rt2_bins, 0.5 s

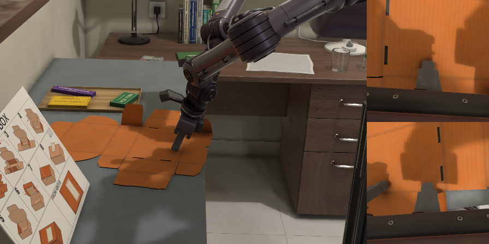R 468 -31 54, 39 23 -89, -7 -96 -28, 0. L 488 97 17, 34 -16 -93, -8 -99 14, 0. Base. Camera 349 1621 739, 7 -92 -39, -100 -9 2

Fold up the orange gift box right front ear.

0 170 139 126 116 132 128 255 144 142 151 131 128 128 255 128 128 128
